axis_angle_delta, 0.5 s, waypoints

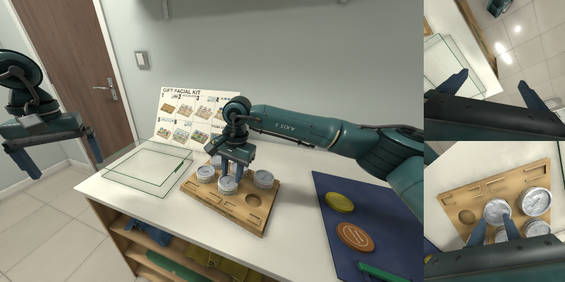R 469 -56 81, 1 0 -100, 60 80 1, 37. L 399 350 174, 0 0 -100, -50 87 0, 110. Base. Camera 120 1 401, 87 1 -49, 1 -100 0

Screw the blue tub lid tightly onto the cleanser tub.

right position: -3.6 -13.3 1.2; rotation: -0.05 0.00 -1.00 3.6; gripper: 8.1
left position: 0.0 0.0 0.0
base: 0.0 0.0 0.0
